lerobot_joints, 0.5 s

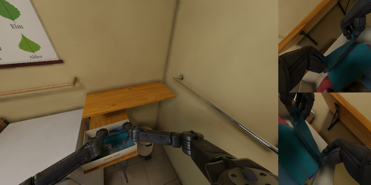R joints 38 30 -72 87 -5 -42 68, 569 -72 84, 30 8 -95, 92 25 31, 0, tips 13 40 102, 18 47 105, 3 46 104, -11 42 102, -24 44 92. L joints 45 33 -81 93 -3 -47 76, 557 67 107, 29 -8 -95, -92 25 -30, 0, tips 13 -42 101, 17 -49 105, 4 -46 104, -11 -44 102, -23 -45 92. Torso joints 804. Base. Head -20 35. Camera 137 -30 750, 76 -28 -58, -34 -94 0
{"right_j1.pos": 37.8, "right_j2.pos": 29.6, "right_j3.pos": -72.0, "right_j4.pos": 86.5, "right_j5.pos": -5.3, "right_j6.pos": -42.1, "right_j7.pos": 68.1, "right_grip.pos": 0, "right_thumb_x.pos": 12.6, "right_thumb_y.pos": 39.7, "right_thumb_z.pos": 101.8, "right_index_x.pos": 17.7, "right_index_y.pos": 46.8, "right_index_z.pos": 105.0, "right_middle_x.pos": 3.2, "right_middle_y.pos": 45.8, "right_middle_z.pos": 104.0, "right_ring_x.pos": -10.8, "right_ring_y.pos": 42.1, "right_ring_z.pos": 101.9, "right_little_x.pos": -23.6, "right_little_y.pos": 43.8, "right_little_z.pos": 92.0, "left_j1.pos": 45.2, "left_j2.pos": 33.0, "left_j3.pos": -81.3, "left_j4.pos": 93.3, "left_j5.pos": -3.1, "left_j6.pos": -47.3, "left_j7.pos": 75.5, "left_grip.pos": 0, "left_thumb_x.pos": 12.9, "left_thumb_y.pos": -41.6, "left_thumb_z.pos": 100.5, "left_index_x.pos": 17.1, "left_index_y.pos": -49.2, "left_index_z.pos": 105.2, "left_middle_x.pos": 3.6, "left_middle_y.pos": -45.7, "left_middle_z.pos": 103.8, "left_ring_x.pos": -10.8, "left_ring_y.pos": -43.7, "left_ring_z.pos": 102.1, "left_little_x.pos": -23.2, "left_little_y.pos": -44.9, "left_little_z.pos": 91.7, "t1.pos": 803.7, "forward.pos": 0.0, "left.pos": 0.0, "turn_left.pos": 0.0, "pan.pos": -20.1, "tilt.pos": 35.5}

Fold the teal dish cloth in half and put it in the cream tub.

{"right_j1.pos": 32.6, "right_j2.pos": 29.2, "right_j3.pos": -69.9, "right_j4.pos": 86.0, "right_j5.pos": -14.3, "right_j6.pos": -39.7, "right_j7.pos": 72.5, "right_grip.pos": 0, "right_thumb_x.pos": 15.2, "right_thumb_y.pos": 53.4, "right_thumb_z.pos": 94.8, "right_index_x.pos": 16.7, "right_index_y.pos": 34.7, "right_index_z.pos": 99.9, "right_middle_x.pos": 3.2, "right_middle_y.pos": 42.1, "right_middle_z.pos": 102.3, "right_ring_x.pos": -10.8, "right_ring_y.pos": 42.0, "right_ring_z.pos": 101.9, "right_little_x.pos": -23.1, "right_little_y.pos": 44.6, "right_little_z.pos": 92.0, "left_j1.pos": 40.3, "left_j2.pos": 32.9, "left_j3.pos": -80.2, "left_j4.pos": 92.6, "left_j5.pos": -11.7, "left_j6.pos": -45.7, "left_j7.pos": 79.7, "left_grip.pos": 0, "left_thumb_x.pos": 14.8, "left_thumb_y.pos": -52.1, "left_thumb_z.pos": 95.4, "left_index_x.pos": 16.6, "left_index_y.pos": -36.6, "left_index_z.pos": 100.2, "left_middle_x.pos": 3.8, "left_middle_y.pos": -43.2, "left_middle_z.pos": 102.7, "left_ring_x.pos": -10.8, "left_ring_y.pos": -44.2, "left_ring_z.pos": 101.9, "left_little_x.pos": -23.2, "left_little_y.pos": -44.8, "left_little_z.pos": 91.8, "t1.pos": 803.7, "forward.pos": -0.1, "left.pos": 0.0, "turn_left.pos": 0.0, "pan.pos": -20.1, "tilt.pos": 35.5}
